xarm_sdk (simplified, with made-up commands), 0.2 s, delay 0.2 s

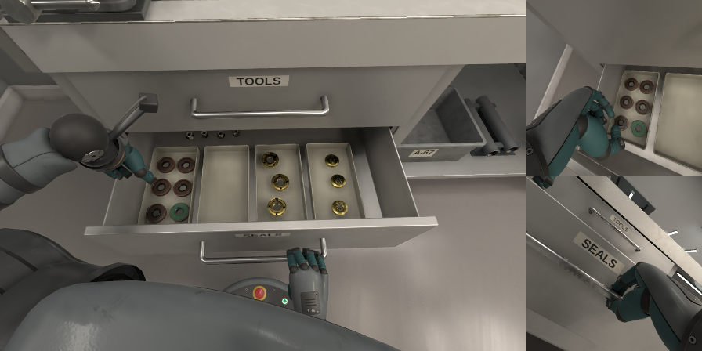R 239 -16 97, 72 26 -64, 60 23 77, 0, tips 16 41 123, 21 50 124, 7 47 123, -12 49 121, -28 57 109. L 295 329 206, -4 -28 -96, -48 -84 26, 7, tips 18 -31 105, 18 -62 107, 6 -43 74, -10 -40 65, -22 -39 59. Camera 114 19 685, 46 13 -88, 27 -96 0
right.set_servo_cartesian([239.1, -15.6, 96.7, 130.0, 0.4, 110.4])
right.set_gripper_position(0)
right.move_thumb(15.5, 40.5, 122.9)
right.move_index(21.1, 50.5, 123.6)
right.move_middle(7.2, 46.6, 123.2)
right.move_ring(-12.2, 48.7, 120.7)
right.move_little(-27.9, 56.5, 109.3)
left.set_servo_cartesian([295.3, 329.3, 206.4, 164.6, -5.6, -28.0])
left.set_gripper_position(61)
left.move_thumb(17.5, -30.9, 105.1)
left.move_index(18.1, -62.4, 107.0)
left.move_middle(6.2, -43.1, 73.6)
left.move_ring(-9.9, -39.8, 65.5)
left.move_little(-21.7, -39.0, 59.1)

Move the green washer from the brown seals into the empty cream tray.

right.set_servo_cartesian([239.7, -13.5, 99.6, 129.8, 0.0, 110.1])
right.move_thumb(18.8, 79.5, 99.9)
right.move_index(19.9, 33.3, 114.6)
right.move_middle(5.0, 39.3, 118.2)
right.move_ring(-11.6, 42.9, 118.0)
right.move_little(-25.8, 51.5, 107.6)
left.set_servo_cartesian([295.0, 323.7, 151.5, 164.7, 2.3, -27.1])
left.set_gripper_position(101)
left.move_thumb(17.7, -27.9, 106.4)
left.move_index(17.6, -65.5, 107.7)
left.move_middle(6.1, -43.0, 74.1)
left.move_ring(-9.9, -40.4, 66.2)
left.move_little(-21.0, -39.1, 59.7)
